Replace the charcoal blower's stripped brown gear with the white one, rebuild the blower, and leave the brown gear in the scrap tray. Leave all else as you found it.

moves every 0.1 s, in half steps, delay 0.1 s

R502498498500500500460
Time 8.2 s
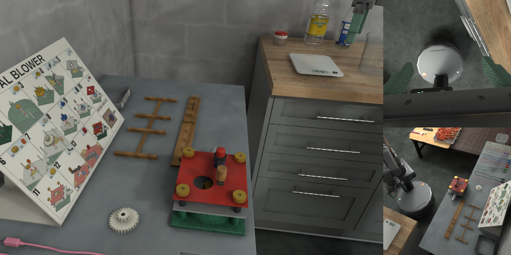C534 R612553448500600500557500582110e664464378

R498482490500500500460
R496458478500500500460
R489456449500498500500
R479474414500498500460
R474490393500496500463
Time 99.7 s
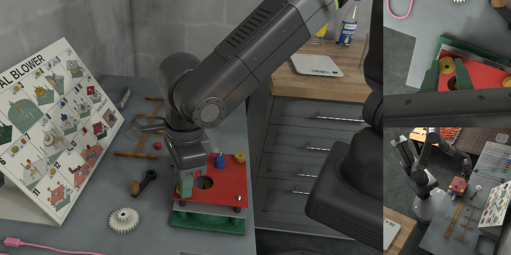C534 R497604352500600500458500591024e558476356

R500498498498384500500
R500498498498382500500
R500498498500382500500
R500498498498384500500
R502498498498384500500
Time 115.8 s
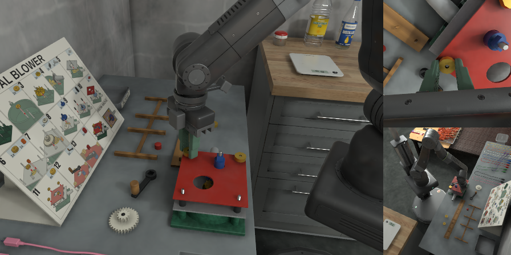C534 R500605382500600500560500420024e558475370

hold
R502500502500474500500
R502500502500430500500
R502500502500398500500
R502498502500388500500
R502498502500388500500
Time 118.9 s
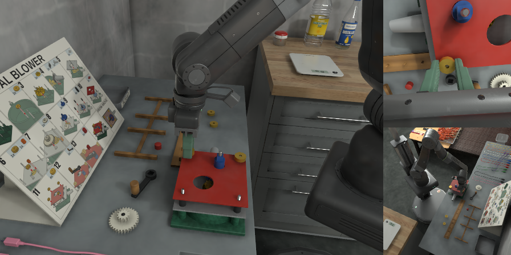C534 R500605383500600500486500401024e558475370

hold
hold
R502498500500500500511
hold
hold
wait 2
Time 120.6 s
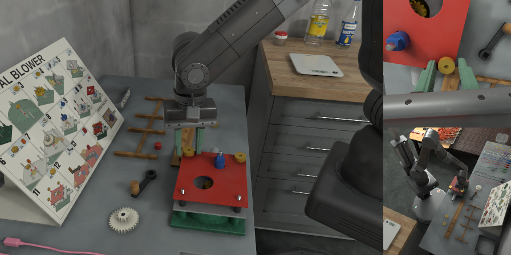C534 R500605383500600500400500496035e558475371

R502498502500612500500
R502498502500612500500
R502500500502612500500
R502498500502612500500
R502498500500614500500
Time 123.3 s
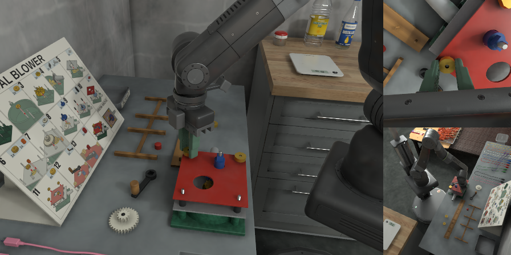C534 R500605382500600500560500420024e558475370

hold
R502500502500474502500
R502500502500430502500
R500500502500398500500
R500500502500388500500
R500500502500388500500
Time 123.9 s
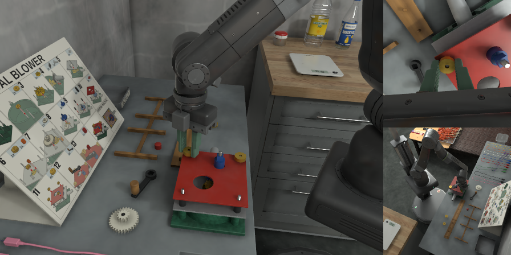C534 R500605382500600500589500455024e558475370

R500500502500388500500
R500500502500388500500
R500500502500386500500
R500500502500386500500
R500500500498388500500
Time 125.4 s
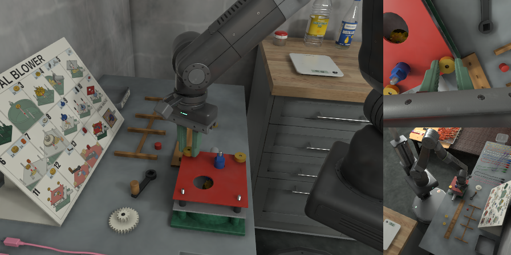C534 R500605383500600500410500543024e558475370

R500498498498386500500
R500498498498386500500
R500498500498388500500
R500498500500388500500
R500498500500388500500
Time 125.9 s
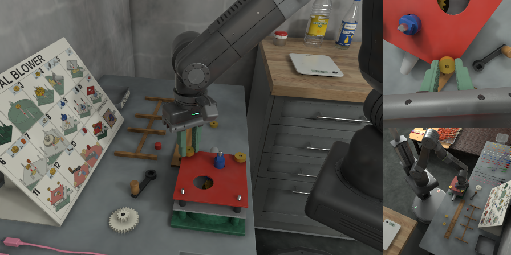C534 R500605383500600500418500442024e558475370

R502498500498388500500
R502498500498412500500
R502498500500456500500
hold
hold
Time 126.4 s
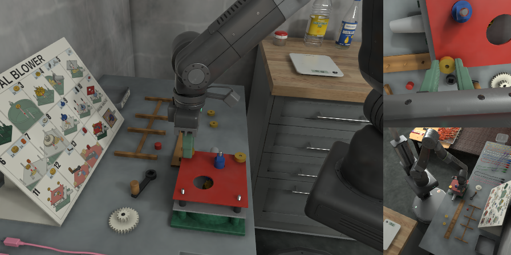C534 R500605383500600500486500401024e558475370

hold
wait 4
R502498500498500500511
hold
hold
hold
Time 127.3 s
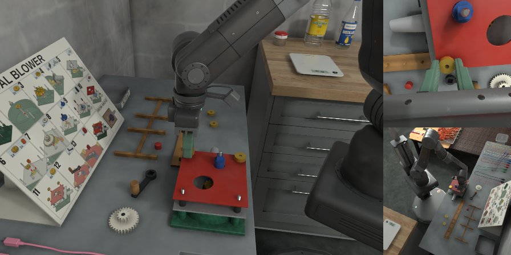C534 R500605383500600500487500401024e558475370

hold
hold
R502498500500526500500
R502498500500570500500
R502500502500602500500
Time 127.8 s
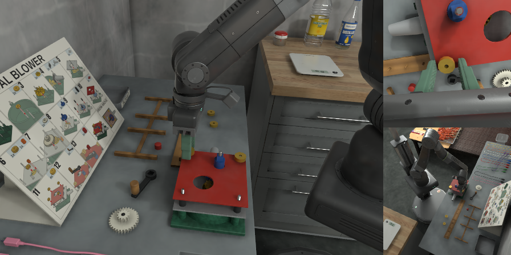C534 R500604382500600500472500404035e558475370

R504500501502612500500
R504500501502612500500
R502498500500612500500
R502498500500612500500
R502498502500612500500
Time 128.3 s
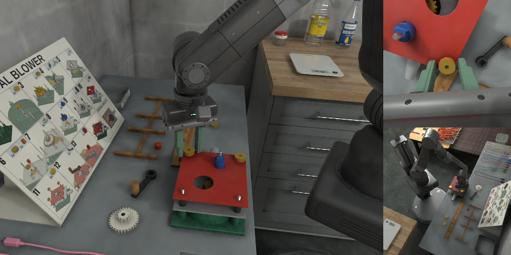C534 R500605382500600500403500475035e558475370

R502498502500612500500
R502500500500614500500
R502500500502614500500
R502498500502612500500
R502498502500612500500
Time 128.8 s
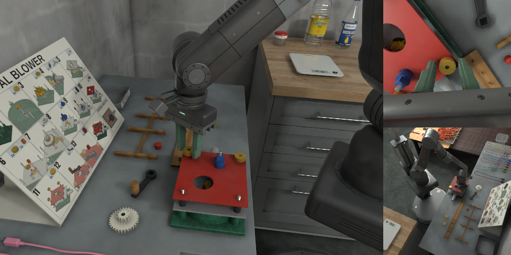C534 R500605382500600500431500572035e558475370

R502498502500612500500
R502500502500612500500
R502500500500612500500
R502498500500614500500
R502498500500614502500
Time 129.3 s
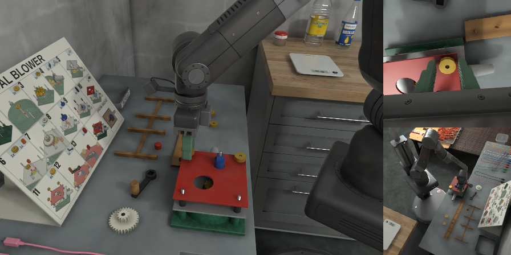C534 R500605382500600500529500596035e558475370

R502498500500612502500
R502500502500612500500
R502500502500612500500
R502498500500612500500
R502498500500614500500
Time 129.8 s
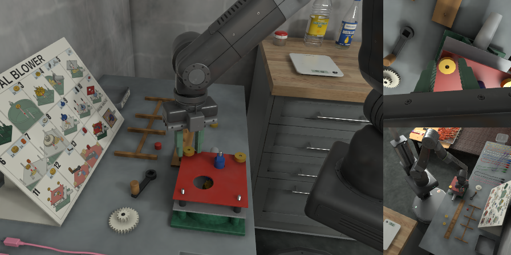C534 R500605382500600500598500522035e558475370

R502498502500614500500
R502498502500612500500
R502498500500612502500
R502500500500588502500
R502500500500542500500
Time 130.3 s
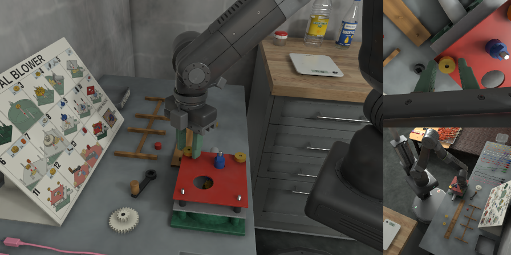C534 R500605382500600500569500427035e558475370

hold
R502498502500500500500
R502498502
R502498502500500500465
hold
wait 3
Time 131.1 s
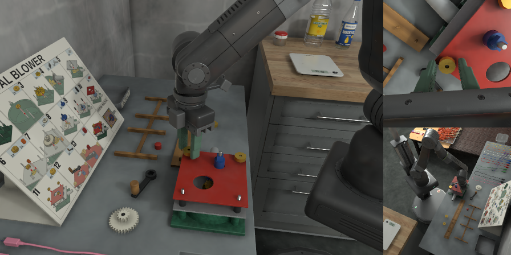C534 R500605383500600500561500420025e558475370

hold
R502498500500474500500
R502498500500430500500
R502498500500398500500
R502498500500388500500
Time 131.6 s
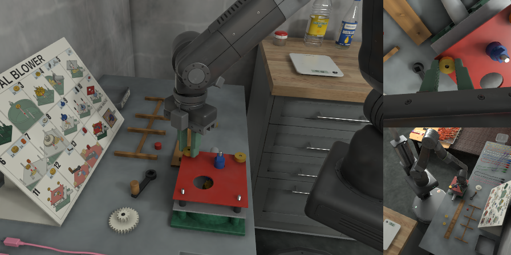C534 R500605383500600500584500445024e558475370

R502498500498388500500
R502498500498388500500
R502498500500388500500
R502498500500388500500
R502498500498386500500
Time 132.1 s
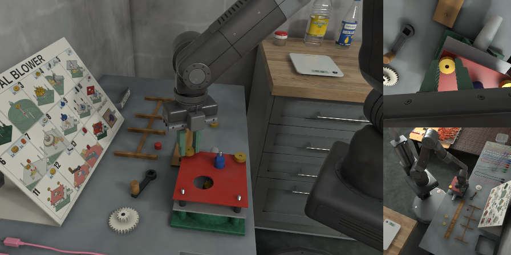C534 R500605383500600500589500546024e558475370

R502498500498386500500
R502498500500388500500
R502498500500388500500
R500498500498388500500
R500498500500388500500
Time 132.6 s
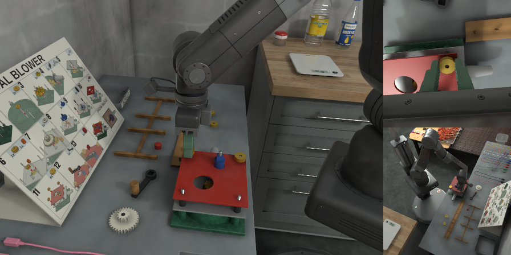C534 R500604383500600500504500600024e558474370

R500498500500386500500
R502498500498386500500
R502498500500388500500
R502498498500388500500
R502498498498388500500
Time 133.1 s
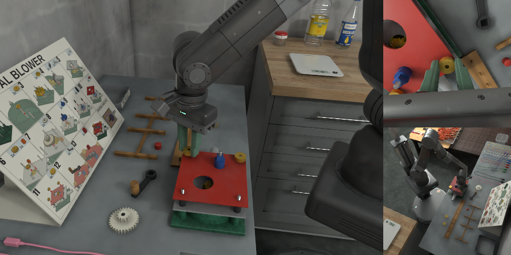C534 R500604383500600500415500552024e558474370

R502498498498386500500
R502498500500386500500
R502498500500388500500
R502498498500388500500
R502498498500388500500
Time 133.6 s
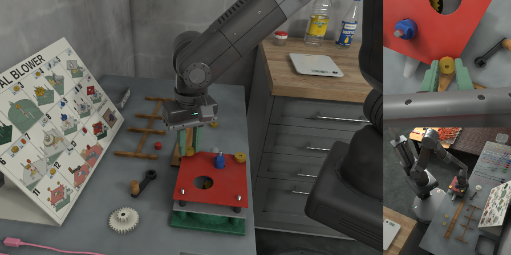C534 R500604383500600500413500452024e558474370

R502498500500388500500
R502498500500386500500
R502498500500412500500
R502498500500458500500
hold
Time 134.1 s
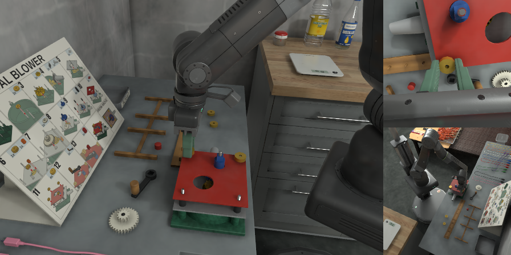C534 R500604383500600500485500401024e558474370

hold
R502498500500500500511
hold
hold
hold
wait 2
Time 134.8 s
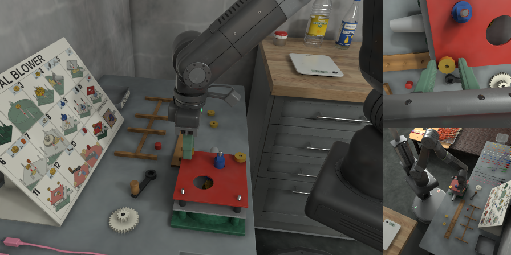C534 R500604382500600500486500401035e558474370

R502500500500508500500
R502500500500546500500
R502498502500588500500
R502498502500608500500
R502498502500612500500
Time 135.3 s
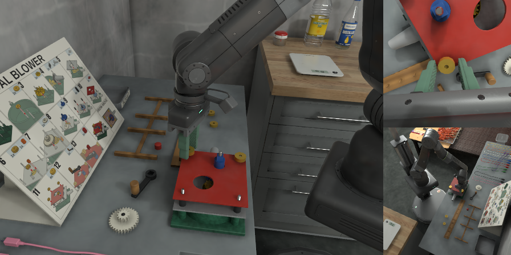C534 R500604382500600500445500416035e558474370

R502500500500614500500
R502500500500614500500
R502498500500612500500
R502498502500612500500
R502498502500612500500
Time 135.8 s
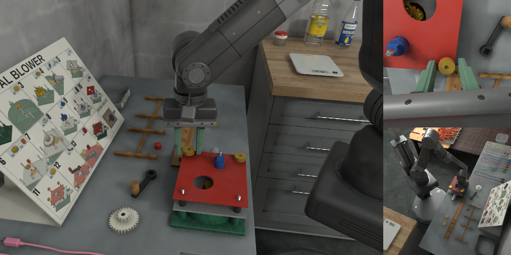C534 R500604382500600500400500507035e558474370

R502500502500612500500
R502498500500614500500
R502498500500614500500
R502498500500612500500
R502500502500612500500
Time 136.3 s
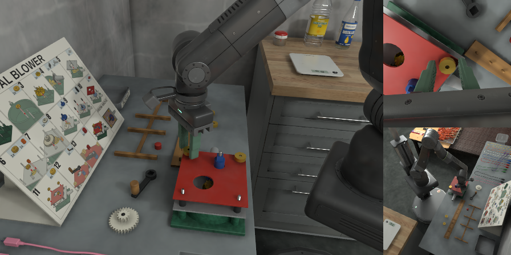C534 R500604382500600500457500590035e558474370

R502500502500612500500
R502498502500612500500
R502498500500612500500
R502498500500614500500
R502500500500614500500
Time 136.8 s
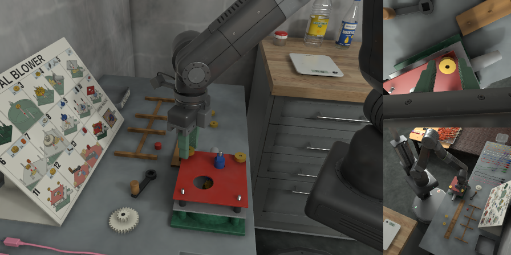C534 R500604382500600500557500582035e558474370

R502500502500612500500
R502498502500612500500
R502498500500612500500
R502498500500612500500
R502500500500612500500
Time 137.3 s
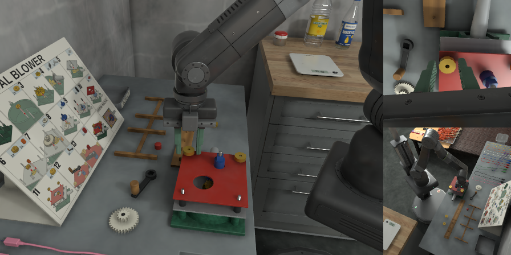C534 R500604382500600500600500491035e558475370

R502498502500614500500
R502498502500606500500
R502498502502566502500
hold
R502500500500504500500
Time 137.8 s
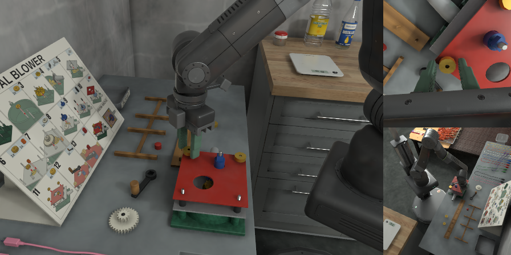C534 R500604383500600500561500421035e558474370

hold
hold
R502498500500498500465
hold
hold
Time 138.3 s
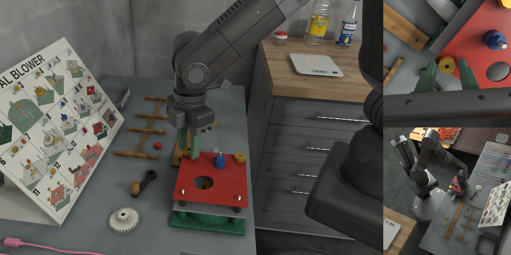C534 R500604382500600500561500421035e558475370

hold
hold
hold
R502498502500492500500
R502498502500452500500
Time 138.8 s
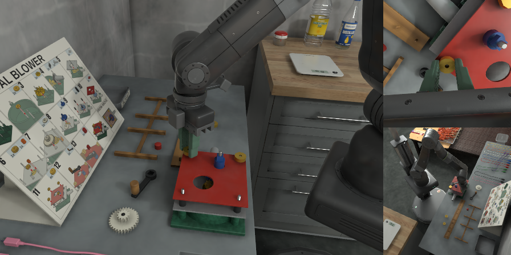C534 R500604382500600500561500421024e558475370

R502498500500410500500
R502498500498388500500
R502498500498384500500
R502498502500384500500
R502498502500384500500
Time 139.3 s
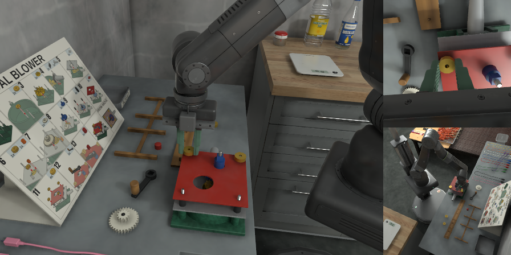C534 R500604382500600500600500497024e558475370

R500498502498384500500
R500498500498384500500
R500498500500384500500
R500498500500384500500
R500498500498384500500
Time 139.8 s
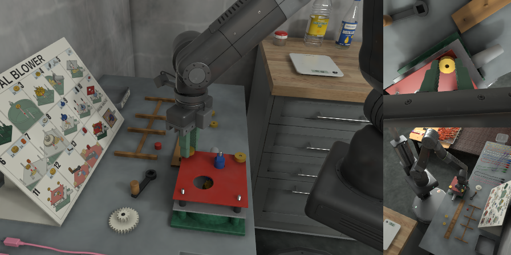C534 R501604382500600500549500587024e558474370

R500498500498384500500
R500498500500384500500
R500498498498384502500
R500498498498384500500
R500498498498384500500
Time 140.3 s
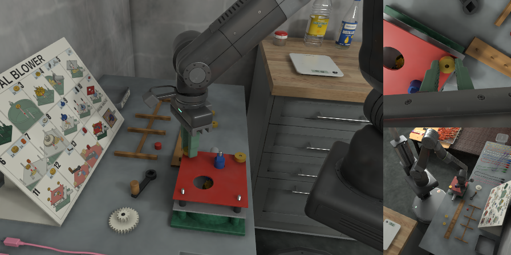C534 R500604383500600500446500584024e558474370

R500498498498384500500
R500498498498384500500
R500498498498384500500
R502498498498384500500
R502496498498384500500
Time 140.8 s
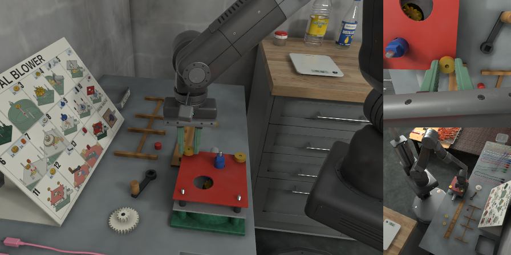C534 R500604383500600500400500491024e558474370

R502494498498392500500
R502494498500434500500
R502496498500476500500
hold
hold
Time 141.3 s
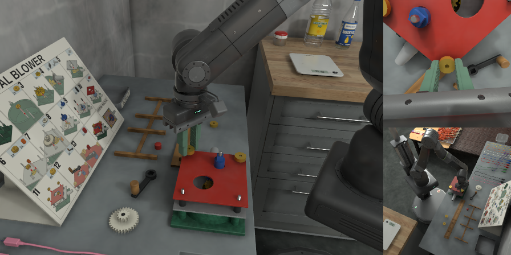C534 R500604383500600500425500434024e559474370

R505478503498506500500
R510462512498512500500
R526468544500526500500
R541486576502540500500
R550496595500552500500
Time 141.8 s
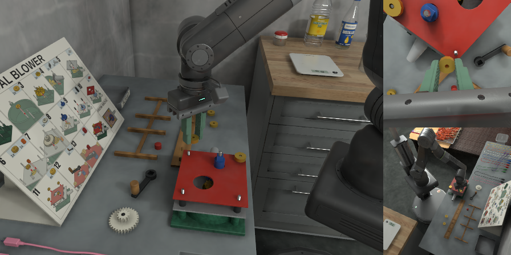C534 R504598389500600500417500445024e564472373

R553498599500560500500
R553498599502566500500
R553500599502570500500
R551500597502572500500
R550500595502572498500
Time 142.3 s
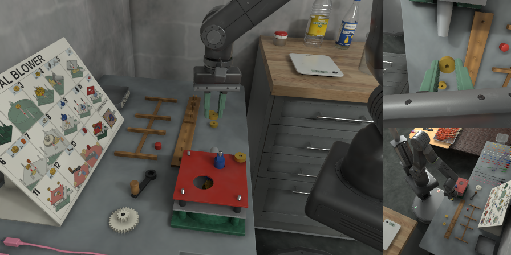C534 R518598415499600499400499501024e570469384

R550498593502572498500
R548500593502574500500
R550504595502574500500
R550512593500572500500
R541542576500568498500
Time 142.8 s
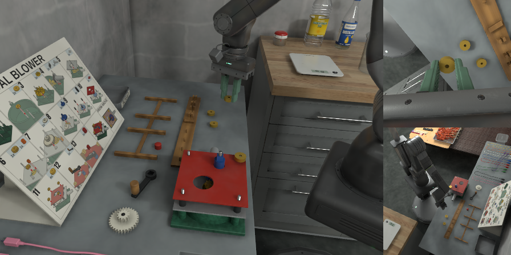C534 R531599441499600499423500564024e573470395

R528574556502562498500
R515592530502554498500
R506592509502544500500
R502574498502530500500
R502552498502518502500
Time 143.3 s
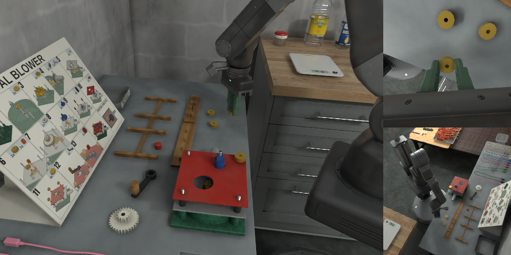C534 R536619451500600499464501593024e562479411

R502532498500508502500
R502522498
R500512498
hold
hold
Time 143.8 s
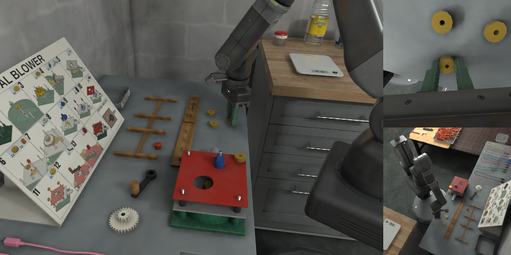C534 R536626451500600500469500595024e557485415

R500500500500500500511
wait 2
R502500498
R502500498
hold
R502486500
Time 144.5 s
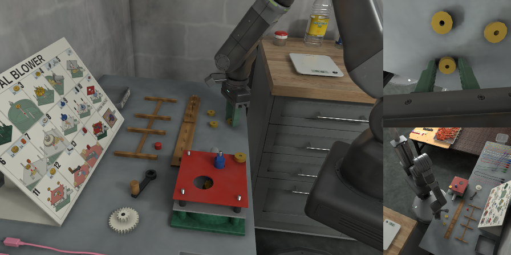C534 R536627451500600500469500595035e556485415

R502464500500502500500
R502436498500508500500
R502412498500516500500
R499404484500522500500
R497410458500526500500
